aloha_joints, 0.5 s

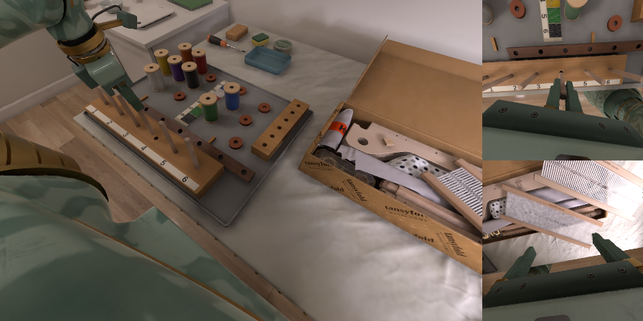R joints 152 -10 121 78 10 102 96, 537 -430 323, 0 0 -100, 0 -100 0, 110. L joints 121 111 -89 136 135 -117 49, 331 440 169, 15 -4 -99, -28 -96 -1, 11. Torso joints 185. Base. Head 36 57. Camera 195 42 462, 44 32 -84, 59 -80 0
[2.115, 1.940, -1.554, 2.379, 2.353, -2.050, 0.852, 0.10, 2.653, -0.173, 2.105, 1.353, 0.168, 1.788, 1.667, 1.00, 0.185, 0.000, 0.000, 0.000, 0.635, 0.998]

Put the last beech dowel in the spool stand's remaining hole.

[2.113, 1.956, -1.617, 2.388, 2.270, -1.984, 0.806, 0.00, 2.653, -0.173, 2.105, 1.352, 0.168, 1.788, 1.667, 1.00, 0.185, 0.000, 0.000, 0.000, 0.635, 0.997]
